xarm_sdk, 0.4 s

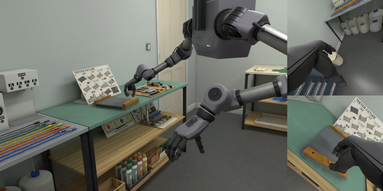R 375 -633 87, 3 0 -100, 80 -60 2, 32, tips 15 24 124, 23 70 125, 5 70 125, -11 40 66, -27 37 60. L 320 390 133, 0 0 -100, -100 0 0, 96, tips 15 12 123, 26 -105 124, 5 -106 125, -16 -106 122, -40 -102 103. Base. Camera 591 1085 541, -18 -95 -26, -98 19 -4
right.set_servo_cartesian([375.2, -633.4, 87.5, 178.7, -1.1, 53.0])
right.set_gripper_position(279)
right.move_thumb(15.2, 23.6, 124.0)
right.move_index(22.6, 70.3, 125.0)
right.move_middle(5.0, 70.0, 125.3)
right.move_ring(-11.3, 40.2, 66.0)
right.move_little(-27.0, 37.4, 59.6)
left.set_servo_cartesian([320.3, 389.5, 133.1, 180.0, 0.0, -90.0])
left.set_gripper_position(850)
left.move_thumb(15.0, 12.0, 123.1)
left.move_index(25.9, -105.4, 124.4)
left.move_middle(5.0, -106.2, 125.3)
left.move_ring(-16.1, -106.3, 121.7)
left.move_little(-39.7, -102.0, 103.2)
base.move(0.0, 0.0, 0.0)

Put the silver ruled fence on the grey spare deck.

right.set_servo_cartesian([411.8, -621.2, 94.6, 179.8, 0.2, 45.3])
right.set_gripper_position(295)
right.move_thumb(15.2, 22.7, 124.0)
right.move_index(22.6, 71.2, 125.0)
right.move_middle(5.0, 70.9, 124.5)
right.move_ring(-11.4, 40.2, 66.1)
right.move_little(-27.2, 38.0, 59.1)
left.set_servo_cartesian([320.4, 389.7, 133.4, 180.0, 0.0, -90.0])
base.move(0.1, -0.1, 0.0)
